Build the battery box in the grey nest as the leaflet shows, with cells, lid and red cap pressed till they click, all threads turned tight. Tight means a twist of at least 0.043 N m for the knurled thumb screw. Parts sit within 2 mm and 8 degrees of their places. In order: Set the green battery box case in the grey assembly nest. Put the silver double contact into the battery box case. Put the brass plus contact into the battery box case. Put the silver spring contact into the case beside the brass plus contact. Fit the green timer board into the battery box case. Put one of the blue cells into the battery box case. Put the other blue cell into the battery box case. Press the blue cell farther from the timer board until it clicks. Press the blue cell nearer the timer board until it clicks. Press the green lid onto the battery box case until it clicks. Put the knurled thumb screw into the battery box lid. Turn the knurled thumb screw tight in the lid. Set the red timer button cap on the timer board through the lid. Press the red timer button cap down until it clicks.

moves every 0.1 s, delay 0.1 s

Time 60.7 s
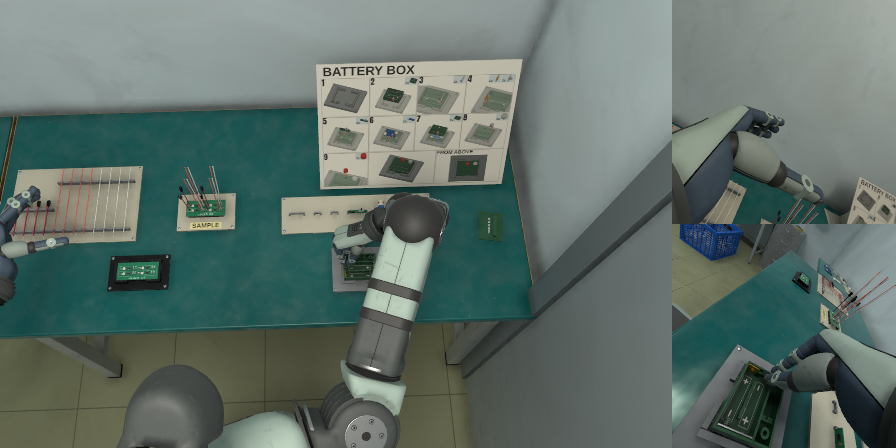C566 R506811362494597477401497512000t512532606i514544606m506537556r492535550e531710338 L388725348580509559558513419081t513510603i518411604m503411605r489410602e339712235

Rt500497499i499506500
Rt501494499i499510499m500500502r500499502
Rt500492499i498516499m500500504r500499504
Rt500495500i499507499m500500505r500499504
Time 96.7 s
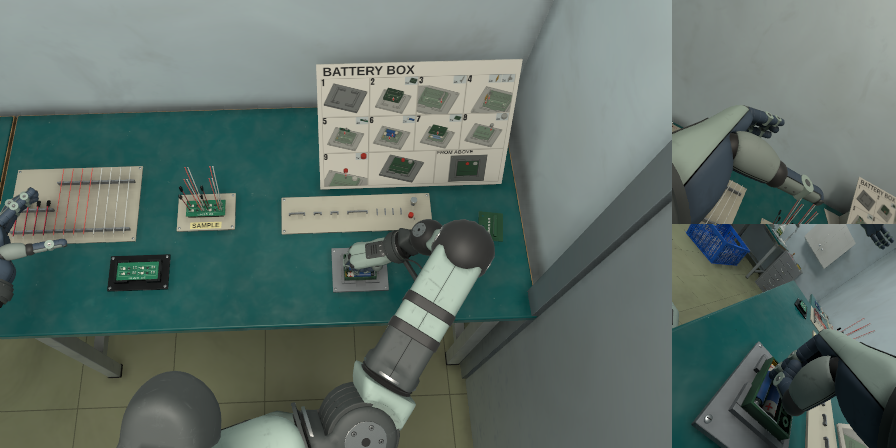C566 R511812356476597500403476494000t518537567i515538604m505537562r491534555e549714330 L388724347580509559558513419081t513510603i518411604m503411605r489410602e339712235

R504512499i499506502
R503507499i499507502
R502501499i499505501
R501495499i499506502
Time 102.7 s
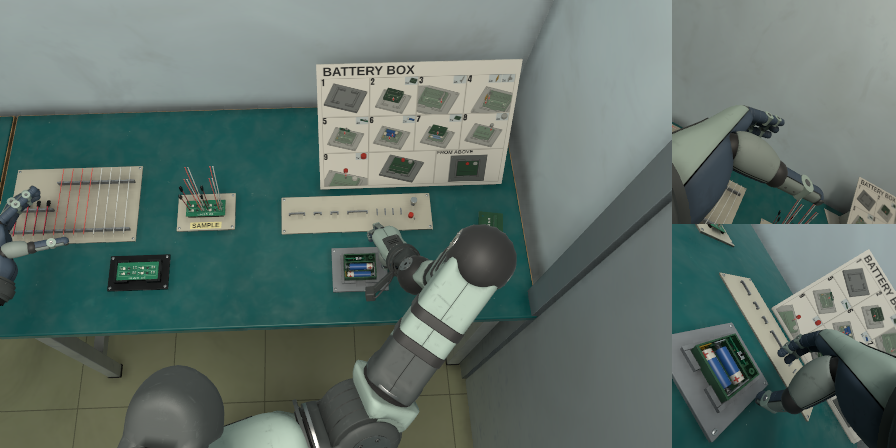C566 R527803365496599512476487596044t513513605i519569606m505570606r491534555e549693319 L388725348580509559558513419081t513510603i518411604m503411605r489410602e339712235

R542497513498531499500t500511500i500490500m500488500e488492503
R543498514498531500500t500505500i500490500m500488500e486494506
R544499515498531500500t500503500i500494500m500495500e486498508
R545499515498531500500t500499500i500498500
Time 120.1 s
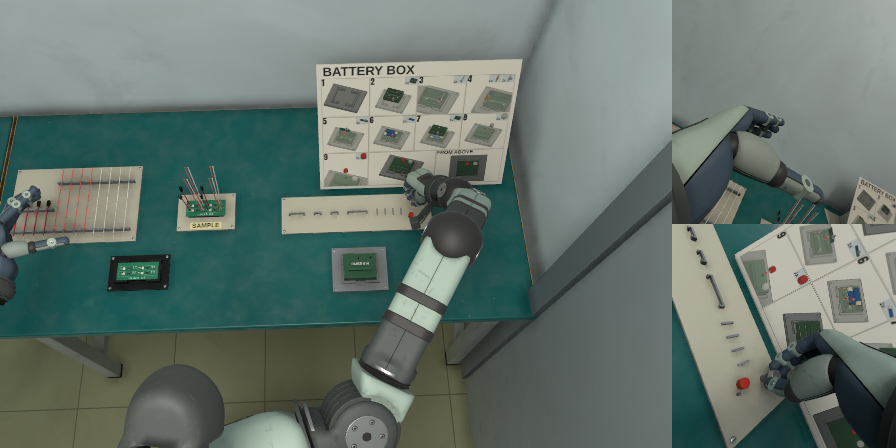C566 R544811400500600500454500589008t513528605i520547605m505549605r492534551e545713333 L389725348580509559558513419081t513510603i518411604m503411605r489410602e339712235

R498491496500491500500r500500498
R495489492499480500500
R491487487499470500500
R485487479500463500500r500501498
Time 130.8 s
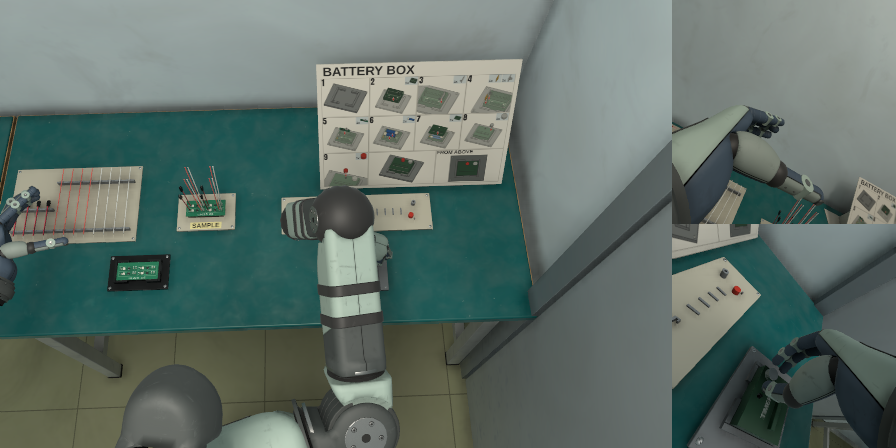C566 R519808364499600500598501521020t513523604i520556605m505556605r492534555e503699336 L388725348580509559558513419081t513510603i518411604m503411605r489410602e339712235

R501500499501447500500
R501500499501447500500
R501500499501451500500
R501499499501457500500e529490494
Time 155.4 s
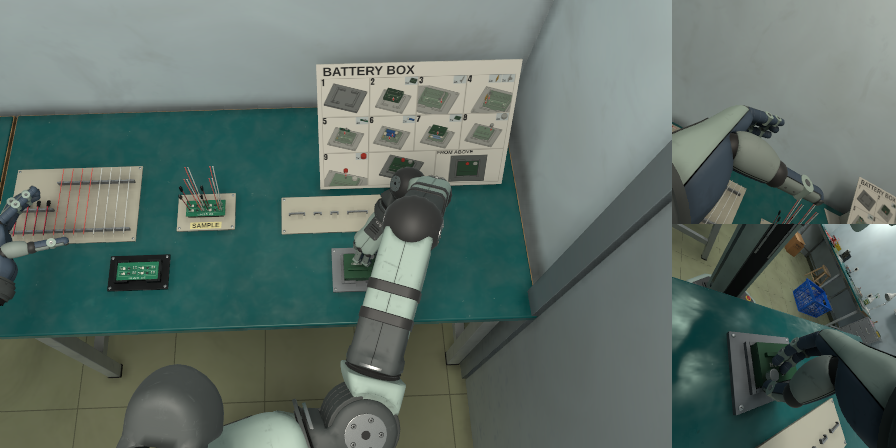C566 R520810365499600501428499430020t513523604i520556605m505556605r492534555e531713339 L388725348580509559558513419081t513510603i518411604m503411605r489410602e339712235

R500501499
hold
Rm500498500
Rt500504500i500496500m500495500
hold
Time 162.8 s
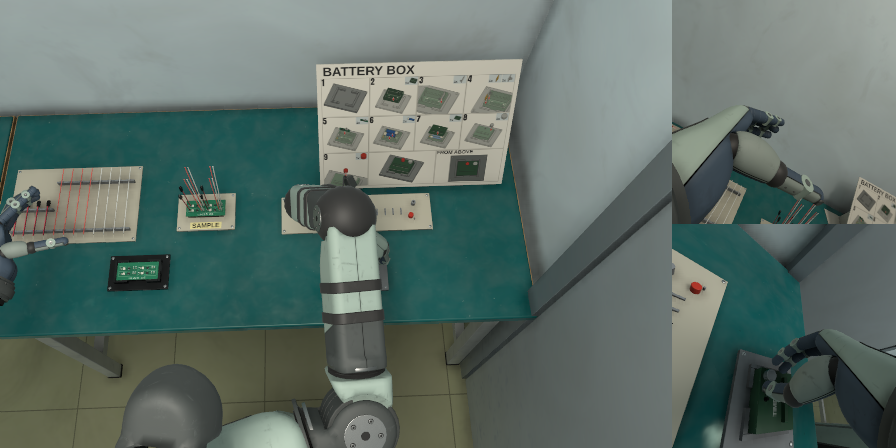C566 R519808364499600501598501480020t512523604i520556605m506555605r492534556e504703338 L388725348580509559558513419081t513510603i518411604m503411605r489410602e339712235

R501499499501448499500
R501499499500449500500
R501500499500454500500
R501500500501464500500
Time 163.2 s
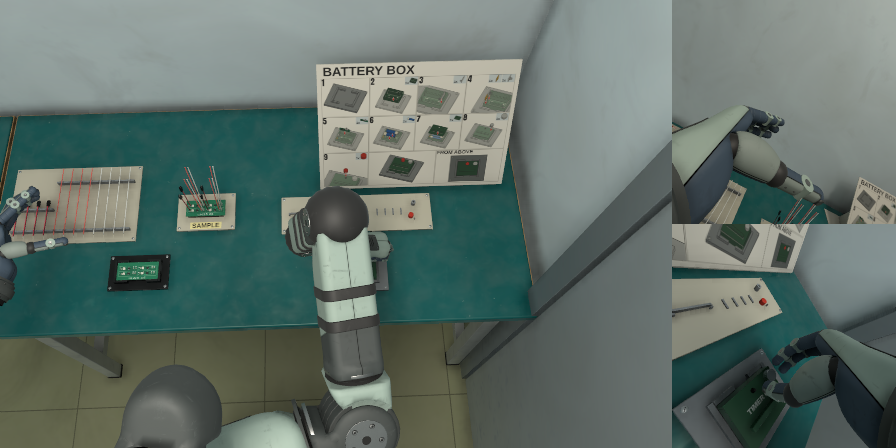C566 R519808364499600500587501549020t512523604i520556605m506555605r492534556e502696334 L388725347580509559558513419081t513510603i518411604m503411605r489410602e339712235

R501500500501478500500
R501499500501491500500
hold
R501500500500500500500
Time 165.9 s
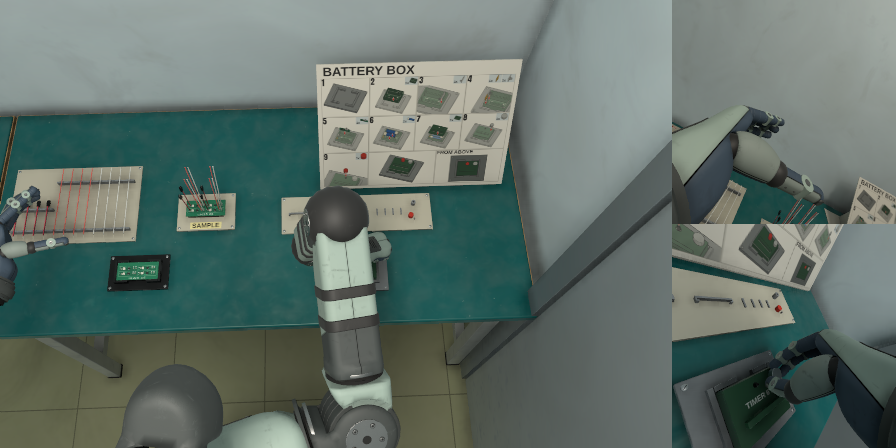C566 R519810364500600500593500536008t512529604i520549605m505550605r492534552e501699335 L388725348580509559558513419081t513510603i518411604m503411605r489410602e339712235

R499500499500545500500i499494498r500500498
R500500499500546501500t502510497m499494498r500500498
R500500499500546501500t502512496i498493497m499493497r500500498
R500500499500546500500t502513496i498492497m499492497r500500498
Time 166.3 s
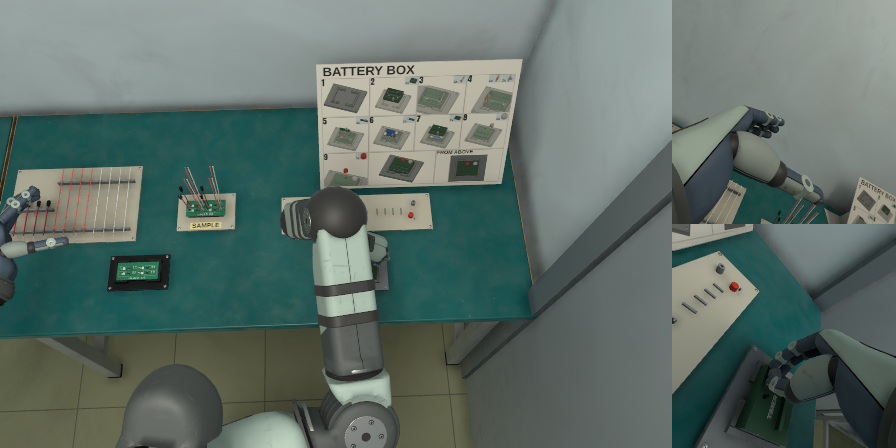C566 R519810364500600500595500469007t512530604i521549605m505550605r492534550e503705339 L388725348580509559558513419081t513510603i518411604m503411605r489410602e339712235

R500500499500546500500r500501498
R500500499500546501500t503514495
R501500498500546501500
R501500498499544501500
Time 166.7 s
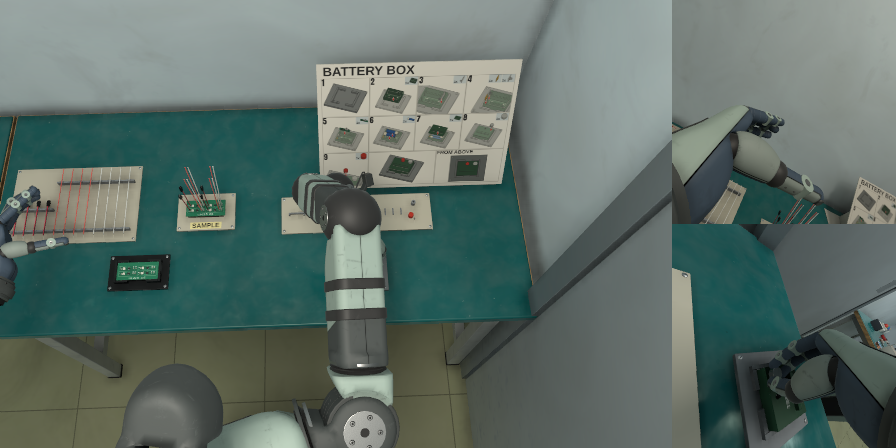C566 R519811365500600500545501411005t509531603i521548605m504550605r492535548e510714342 L388725348580509559558513419081t513510603i518411604m503411605r489410602e339712235

R500500497499537501500t506513495r500501499
R500500497500527500500
R499499497500514500500
Rt509514495r500501499
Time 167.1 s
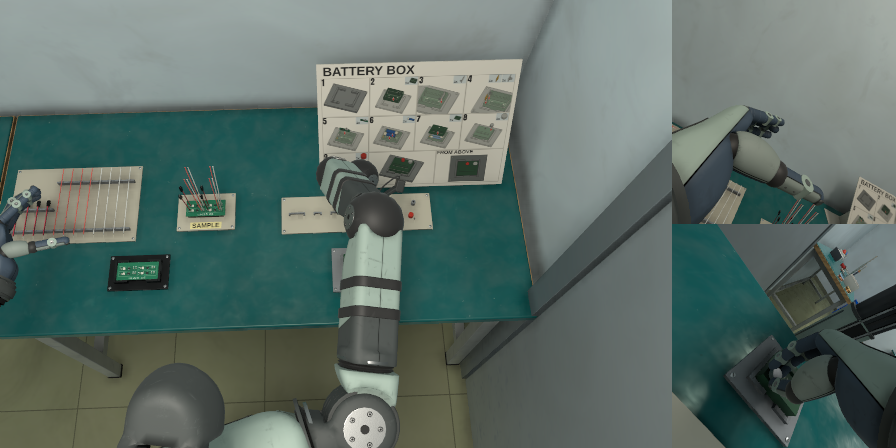C566 R519810365500600500513500401005t508531603i521547605m504550605r492536547e517718343 L389725348580509559558513419081t513510603i518411604m503411605r489410602e339712235

hold
hold
hold
Rt510514495i497492497
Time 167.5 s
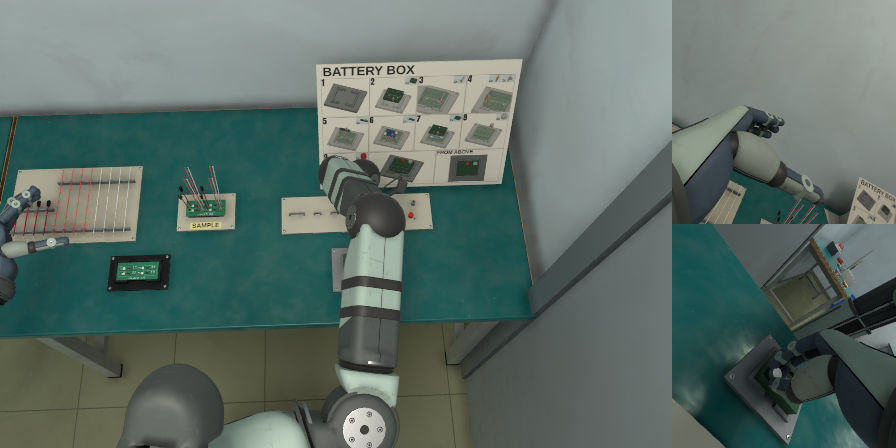C566 R519810365500600500513500401005t508531603i521547605m504549605r492536546e517718343 L388725348580509559558513419081t513510603i518411604m503411605r489410602e339712235

hold
Rt511513495i498493497
Rt505506498i499496498m500497498
Rt499500500i501500500m500501500
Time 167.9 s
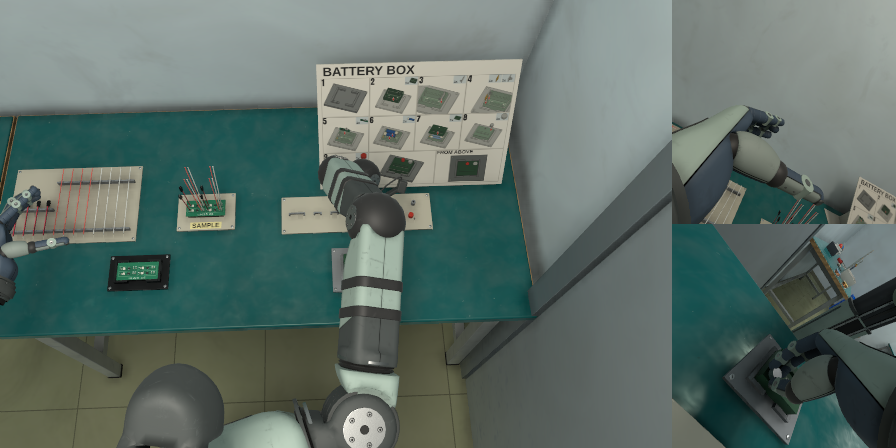C566 R519810365500600500513500401005t509530603i521548605m504549605r492536546e517718343 L388725348580509559558513419081t513510603i518411604m503411605r489410602e339712235

R500500498t499500500
Rt500499500i500501500m500501500
Ri499501500m500501500
Rt501499500i499502500m500502500
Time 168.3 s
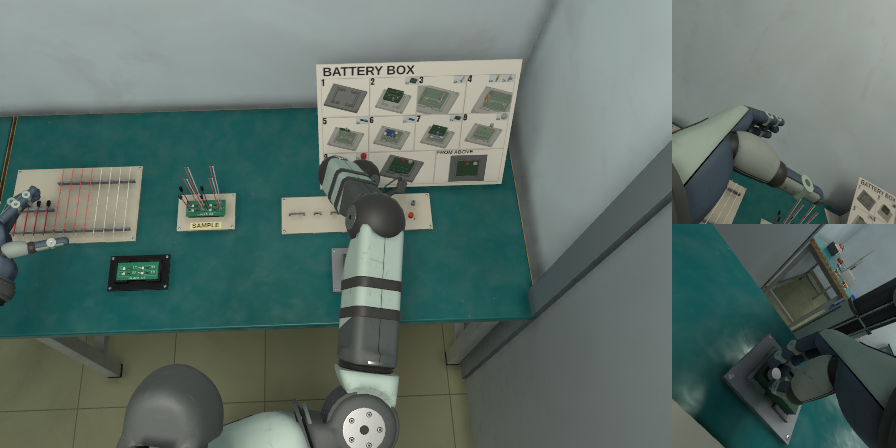C566 R519811364500600500513500401009t508528604i522549605m504551605r492536546e517718343 L388725348580509559558513419081t513510603i518411604m503411605r489410602e339712235

Rt501498500i499502500m500502500
Ri499502499
hold
Rt500500499
R500497499t501500500i500502500r500499502
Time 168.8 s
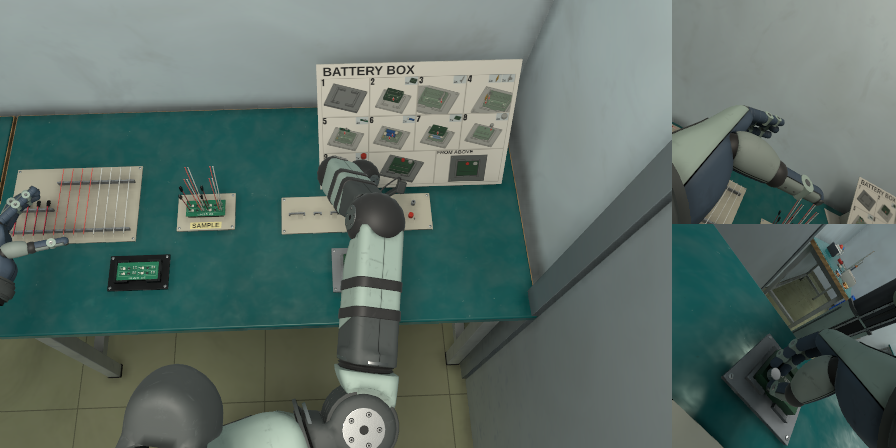C566 R519811364500600500514500401013t509526603i520552604m504553605r492536546e517718343 L388725348580509559558513419081t513510603i518411604m503411605r489410602e339712235

R500494499t502499501i500503501m501502500r500499504
R501493500500498500500t503496501i500504501m501503500r500499504
R501494500500495500500m501503500r500499505
R502495501500487500500r500499505
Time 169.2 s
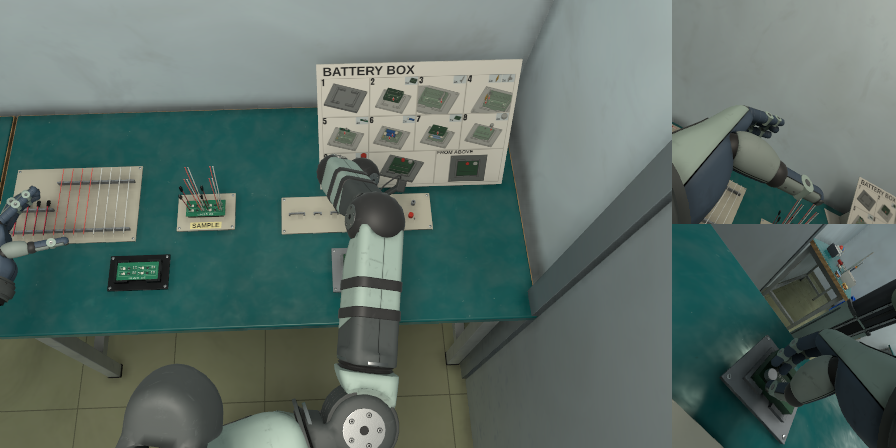C566 R519808365500600500516500401017t511524604i520555605m505555605r492535550e516717342 L388725348580509559558513419081t513510603i518411604m503411605r489410602e339712235

R503494502500476500500t501499500
R505494505500467500500r500499503
R508495509500461500500
R512496512500459500500
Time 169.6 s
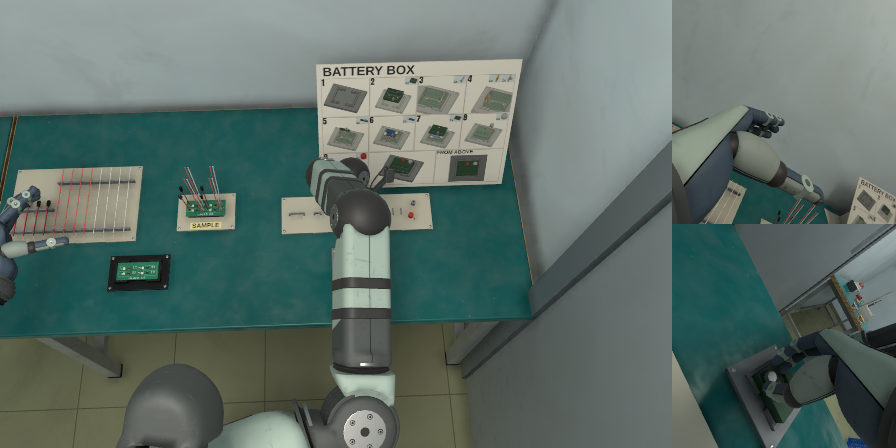C566 R521806367499600499559500419020t512523604i520556605m505556605r492534555e507712341 L388725348580509559558513419081t513510603i518411604m503411605r489410602e339712235

R514497514501459500500
R516497516501459500500
R517498518500460499500
R518499519500460499500
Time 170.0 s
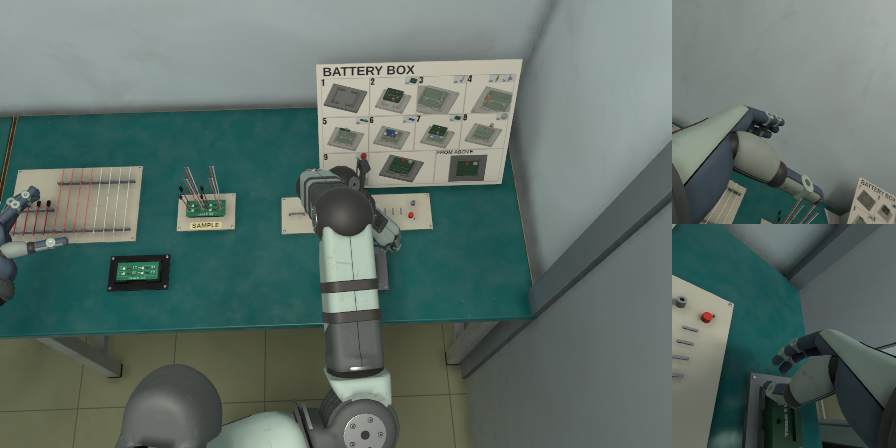C566 R527805373500600500592500461020t512523604i520556605m505556605r492533555e504706339 L388725348580509559558513419081t513510603i518411604m503411605r489410602e339712235

R519500520500460500500
R518501520500460500500
R518502519501460500500
R517503517501459500500
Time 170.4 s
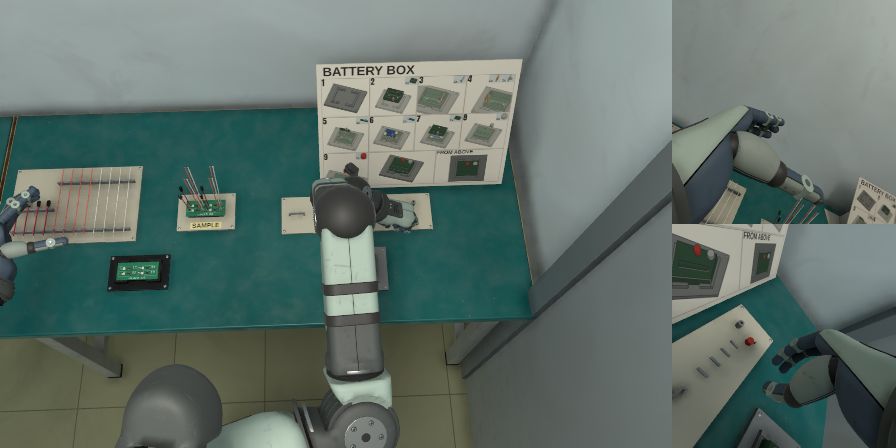C566 R535806383500600500596500528020t512523604i520556605m505556605r492533555e507701337 L388725348580509559558513419081t513510603i518411604m503411605r489410602e339712235

R516503516500459500500
R514505514500459500500e521498498
R512507511500459500500
R508508508500462500500
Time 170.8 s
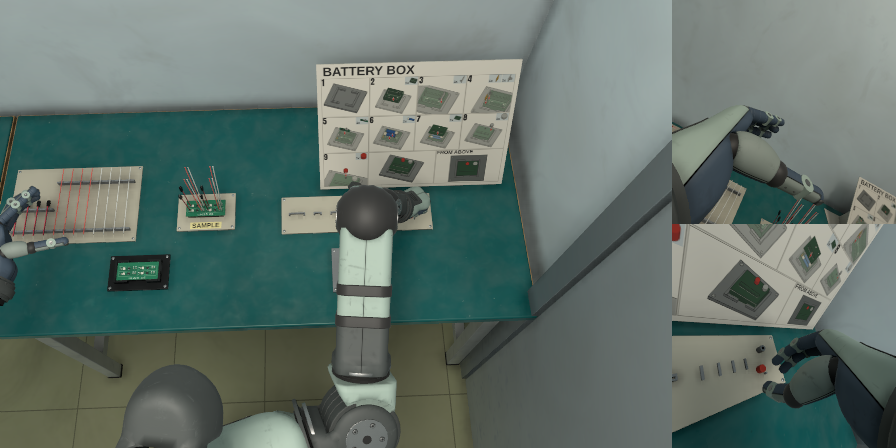C566 R541809390500600499562500579020t512523604i520556605m505556605r492533555e517700336 L388725348580509559558513419081t513510603i518411604m503411605r489410602e339712235

R505508505500467500500
R503508503501477500500
R501507501501488500500
R500504499
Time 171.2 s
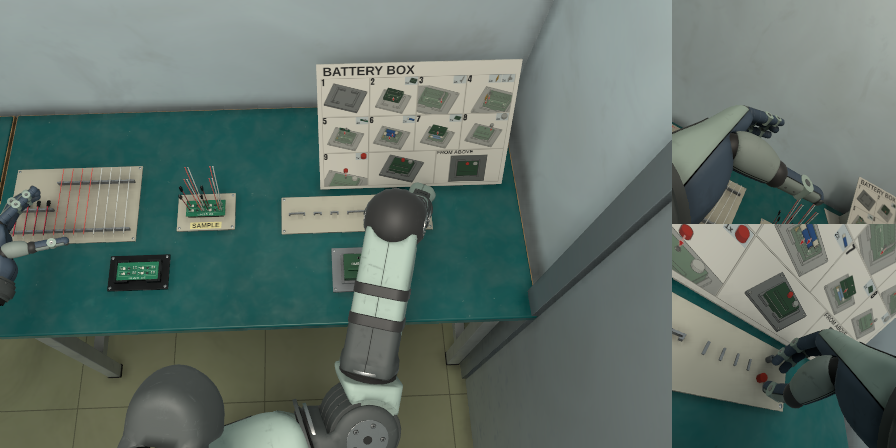C566 R543812392500600500531500595020t512523604i520556605m505556605r492533555e524702336 L389725348580509559558513419081t513510603i518411604m503411605r489410602e339712235

hold
hold
hold
hold
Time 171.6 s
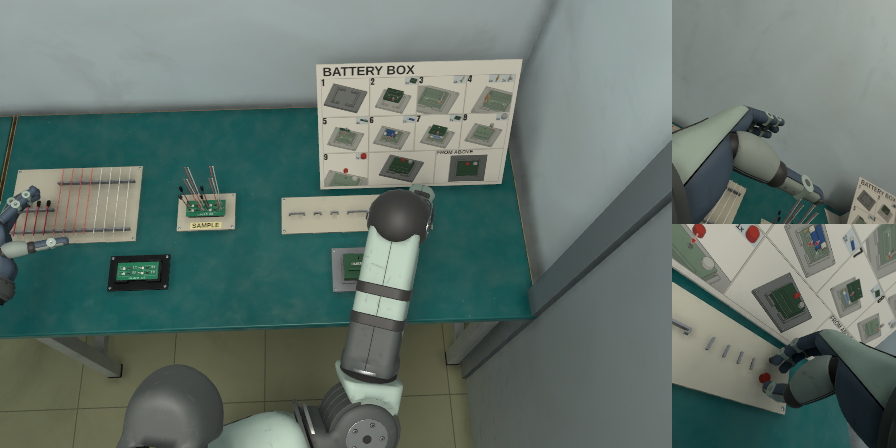C566 R543812392500600500531500595020t512523604i520556605m505556605r492533555e524703336 L388725348580509559558513419081t513510603i518411604m503411605r489410602e339712235

R500502499499499500500
R500505499
R500507499
R500508499
R500507499
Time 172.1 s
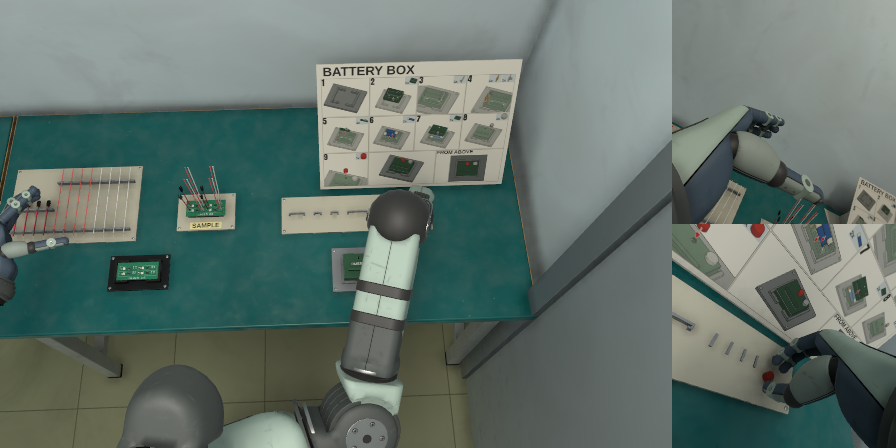C566 R543816392500600499530500596020t512523604i520556605m505556605r492533555e525705337 L388725348580509559558513419081t513510603i518411604m503411605r489410602e339712235

R500504499500499501500
hold
R500500499500500500500
hold
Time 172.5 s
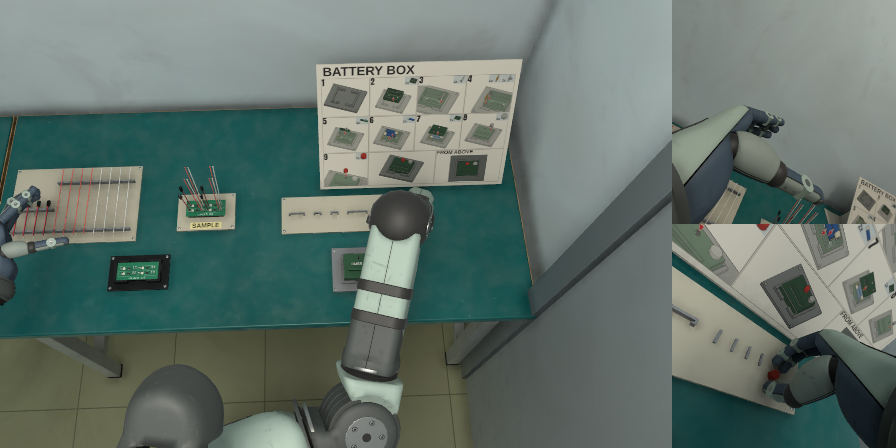C566 R543817392499600499529501596020t512523604i520556605m505556605r492533555e525706338 L388725348580509559558513419081t513510603i518411604m503411605r489410602e339712235

Rt500503500i500496500m500497500
Rt500504500i500495500m500496500
Ri500495500m500496500
Rt500503500i500495500m500496500
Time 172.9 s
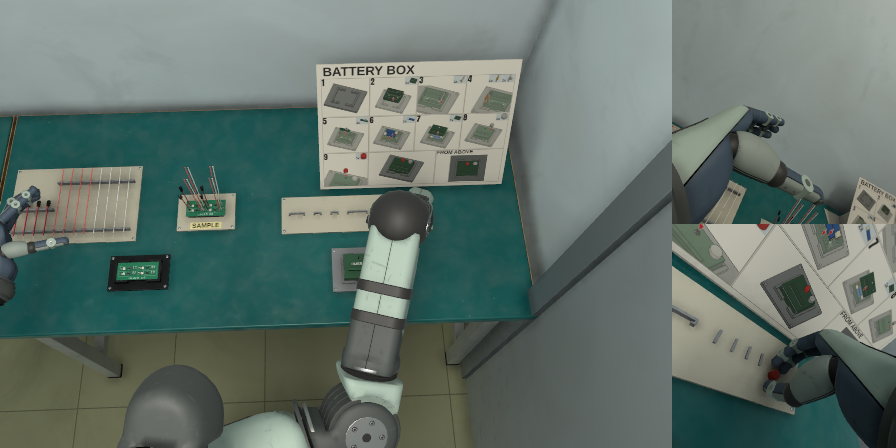C566 R542817392500600499529501596013t512526604i520552605m505552605r492533555e525706338 L388725348580509559558513419081t513510603i518411604m503411605r489410602e339712235

Rt500503500m500496500
Rt500503501
Rt500502500m500500501
Rt501503499i499496499m500498499r500500499
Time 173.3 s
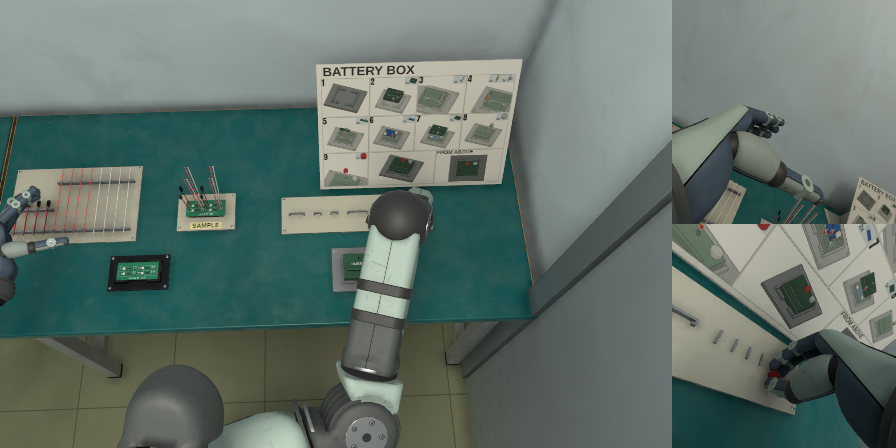C566 R542817392500600499529501596008t512528605i520548606m505549605r492533555e525706338 L388725348580509559558513419081t513510603i518411604m503411605r489410602e339712235

Rt501505498r500500498
Rt500503499r500500497
R500497499t500503499
R500492498500499500500t500504499r500500498
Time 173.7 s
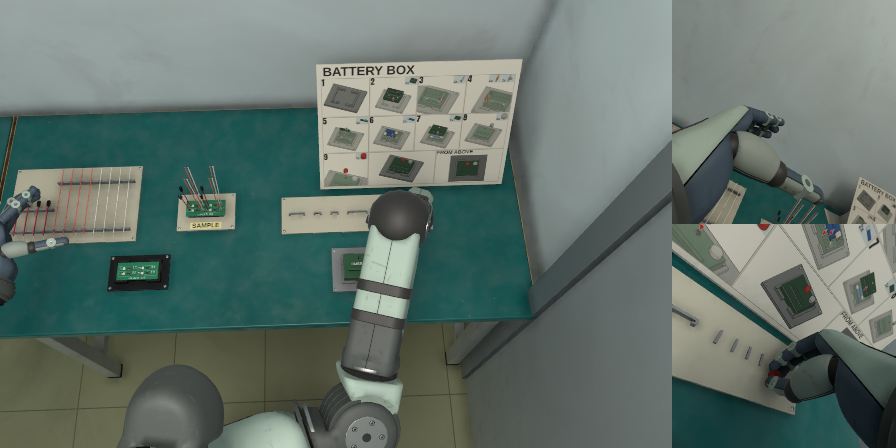C566 R542816392500600499529501596006t513529604i520547605m505549605r492534553e525706338 L388725348580509559558513419081t513510603i518411604m503411605r489410602e339712235

R495484494500495500500i500497499m500497499r500500498
R488476487500491500500r500500498
R479474479500488500500t501505498
R470478471500486500500r500501498
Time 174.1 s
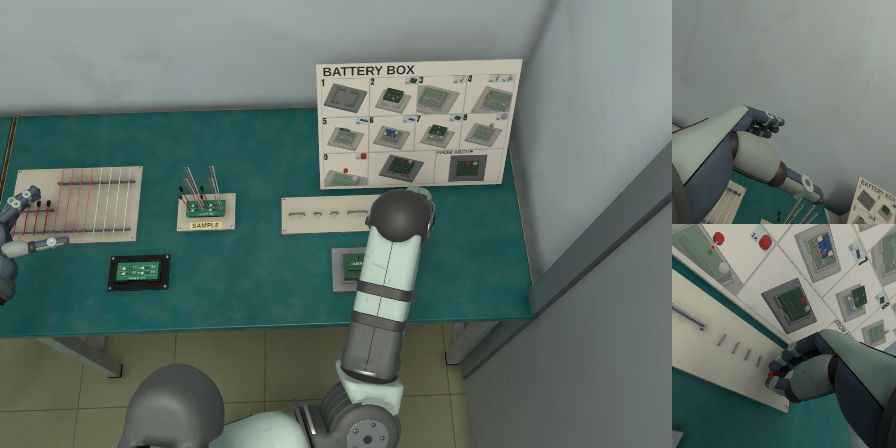C566 R539809388500600499520501598005t512529604i520546605m505548605r492534551e524697333 L388725348580509559558513419081t513510603i518411604m503411605r489410602e339712235

R464485466500485500500t500505499
R462493464500485500500t500504499
R463499465500485501500
R466503468500485501500
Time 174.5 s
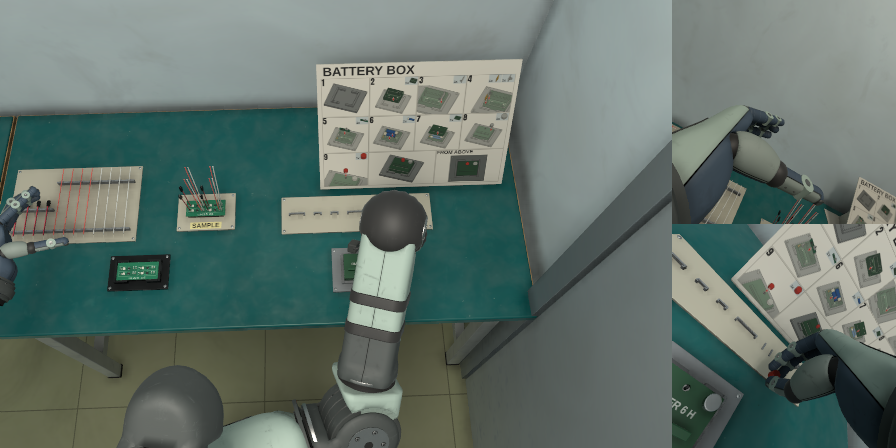C566 R523804373500600500498500600005t512529604i520546605m505548605r492535549e520689329 L388725348580509559558513419081t513510603i518411604m503411605r489410602e339712235

R474504475500486500500
R484504484500489500500
R492503491500493501500
R497501496
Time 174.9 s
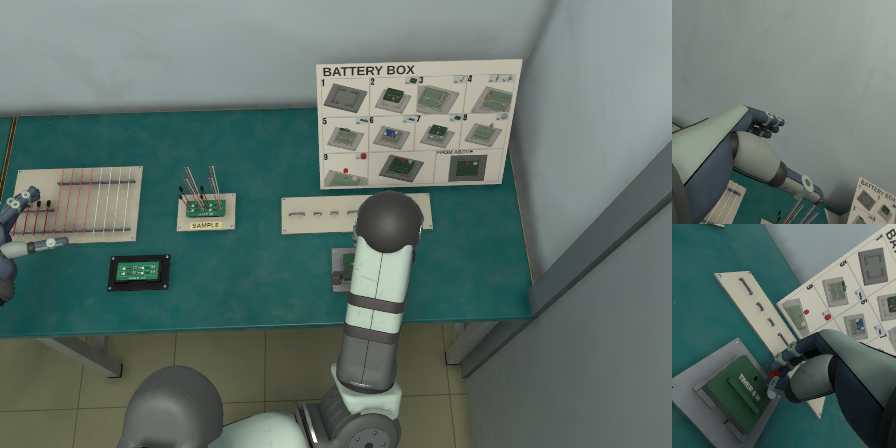C566 R513805364500600500479500598005t512529604i520546605m505548605r492535549e521690329 L388725348580509559558513419081t513510603i518411604m503411605r489410602e339712235

hold
hold
hold
R500505498
R500509498
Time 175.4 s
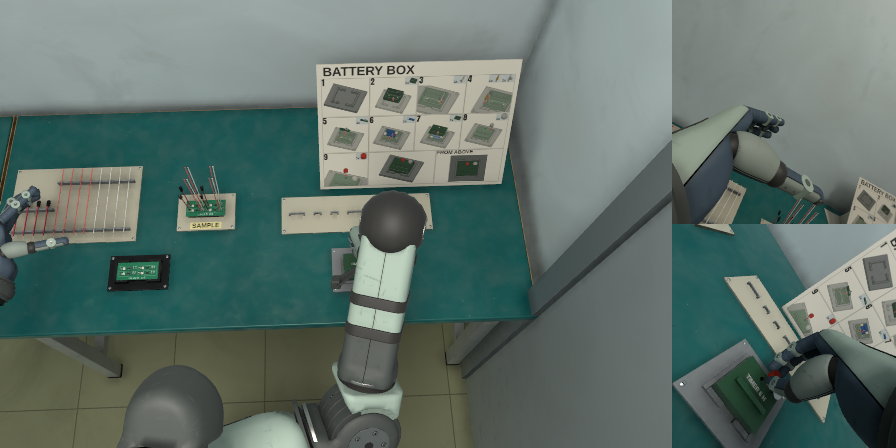C566 R513806364500600500478500598005t512529604i520546605m505548605r492535549e521690330 L388725348580509559558513419081t513510603i518411604m503411605r489410602e339712235

R501509499
R501506500
R501504499
R500502499
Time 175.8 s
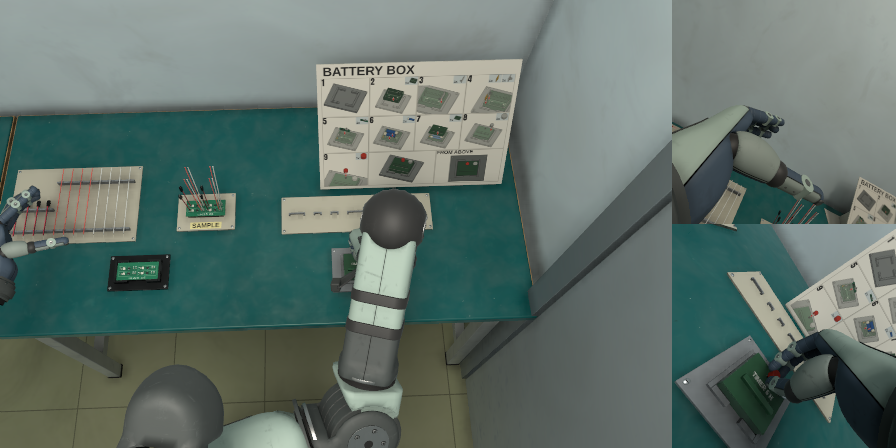C566 R513810364500600500478500598005t512529604i520546605m505548605r492535549e521693331 L388725348580509559558513419081t513510603i518411604m503411605r489410602e339712235

R500501499
hold
hold
Rt500502500i499499500m500499500
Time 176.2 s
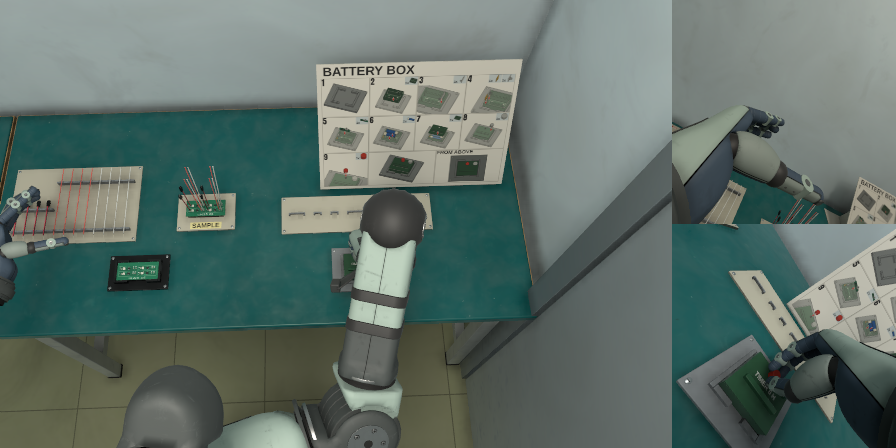C566 R513810364500600500478500598005t512529604i520546605m505548605r492535549e521694332 L388725348580509559558513419081t513510603i518411604m503411605r489410602e339712235

Rt500501500i500501500m500499500
Rt500499500m500501500
hold
Rt500499500i500501500m500502500
Rt500498500i500502500m500502500
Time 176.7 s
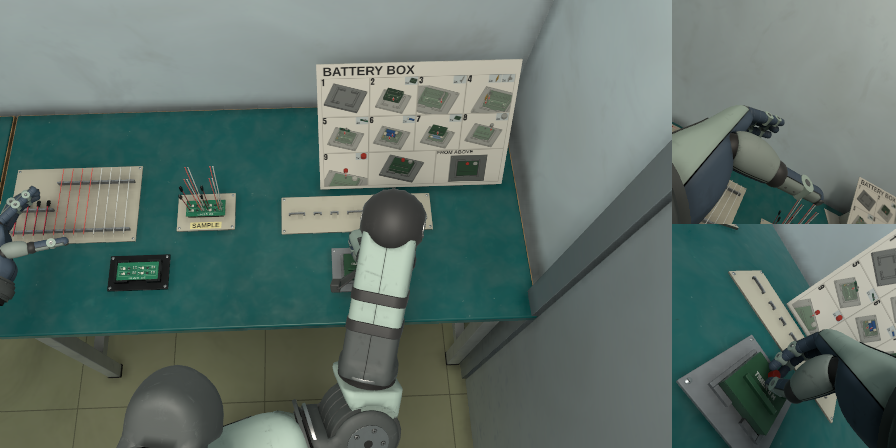C566 R513810364500600500478500598008t512528604i520547605m505549605r492535549e521694332 L388725348580509559558513419081t513510603i518411604m503411605r489410602e339712235

Rt500495500i500505500m500505500
Rt500496500i500505500r500500501
Ri500506500r500499503
Rm500502500r500499504
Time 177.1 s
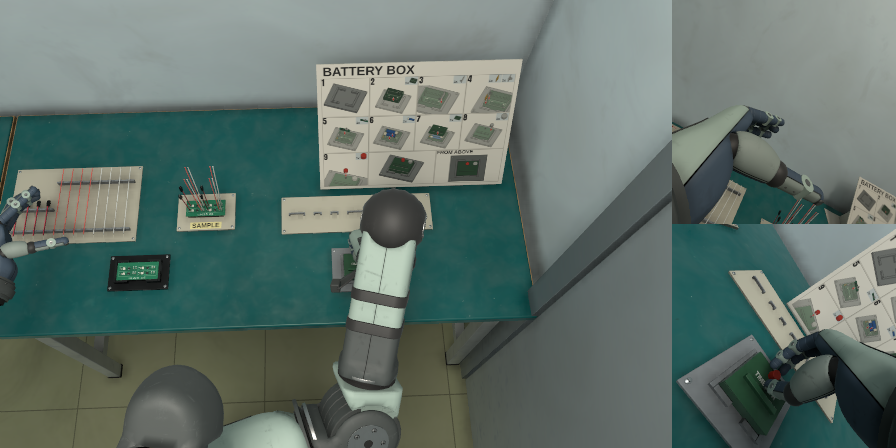C566 R513810364500600500478500598016t512524604i520552605m505554605r492534550e521694332 L388725348580509559558513419081t513510603i518411604m503411605r489410602e339712235

R501497499r500500504
R501493499r500500503
R500490499500499500500r500500502
R500489499
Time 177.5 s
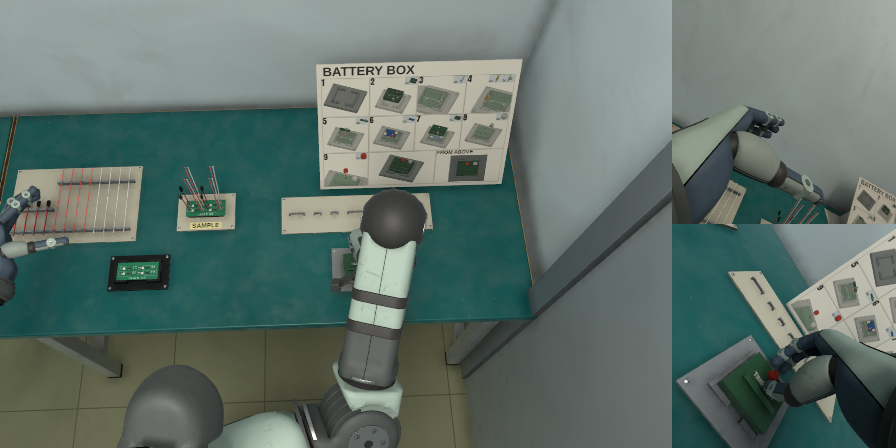C566 R513808364500600500478500597018t512524604i520555605m505555605r492534554e521691330 L388725348580509559558513419081t513510603i518411604m503411605r489410602e339712235

R501489499501492501500r500500501
R502491500502479503500
R503494500503468504500
R504497500504461505500
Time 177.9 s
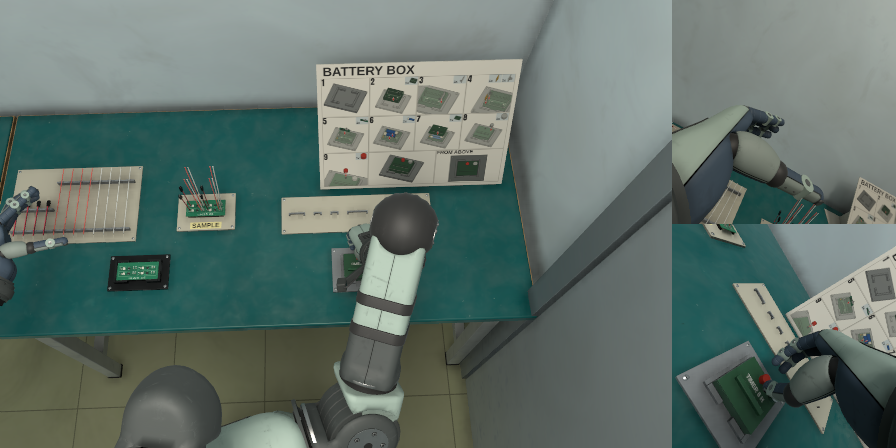C566 R513804364497600501458497591019t512524604i520555605m505555605r492534555e531691327 L388725348580509559558513419081t513510603i518411604m503411605r489410602e339712235

R504499501504458506500
R503500501504457506500
R503499500505457506500
R503499500504457507500
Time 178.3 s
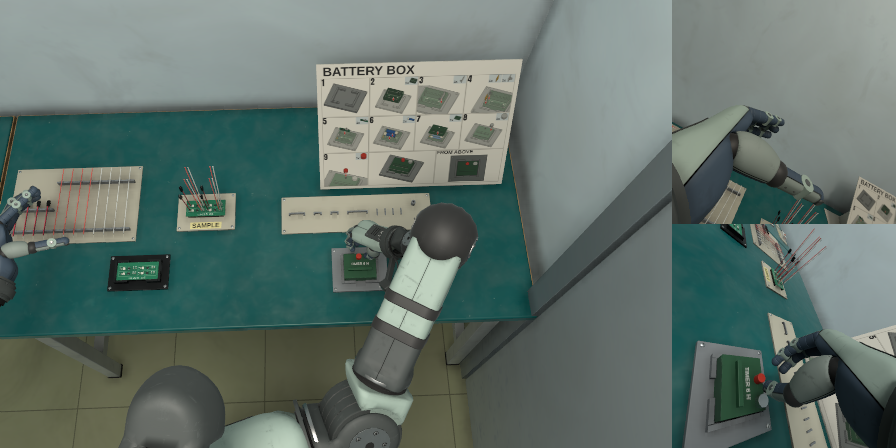C566 R514803365485599503410485541019t512524604i520555605m505555605r492534555e541700329 L388725348580509559558513419081t513510603i518411604m503411605r489410602e339712235

R503499499503461506500
R502500499503470504500
R501499499502481502500
R500499499501492501500
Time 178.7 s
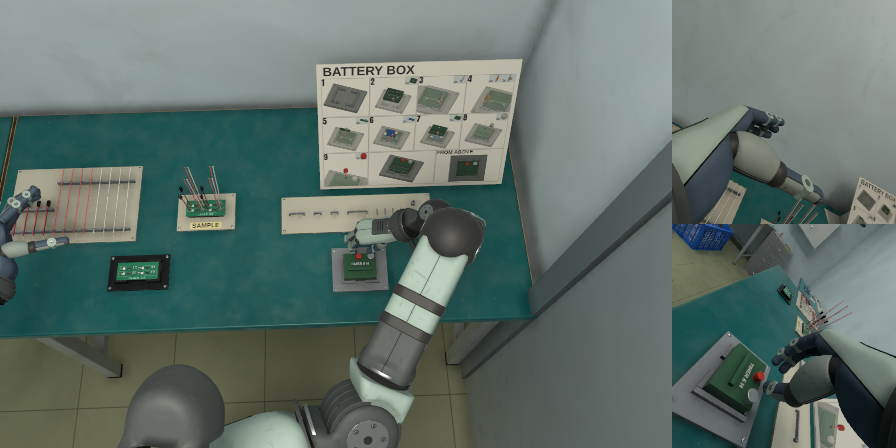C566 R514803365478598499402478499019t512524604i520555605m505555605r492534555e543710332 L389725348580509559558513419081t513510603i518411604m503411605r489410602e339712235

hold
hold
hold
hold
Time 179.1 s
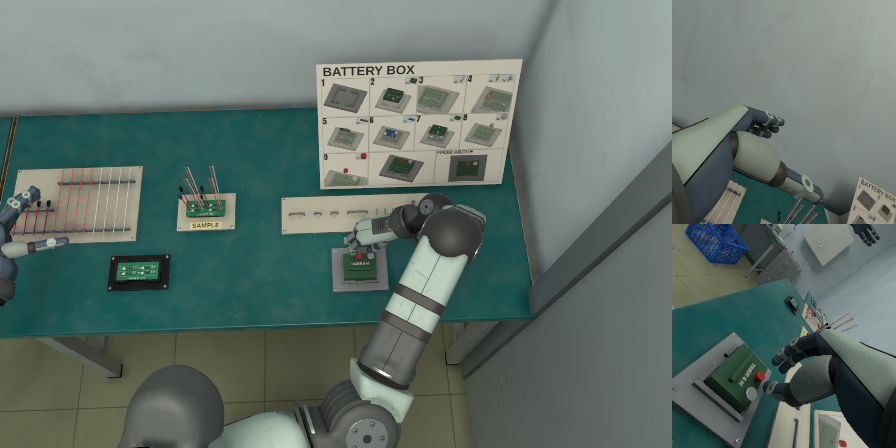C566 R514803365478597499403478495019t512524604i520555605m505555605r492534555e544711332 L388725348580509559558513419081t513510603i518411604m503411605r489410602e339712235

hold
R499499500
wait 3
Rt504501500i500504501m500501501
Rt524512498i501520501m500512504r500499506
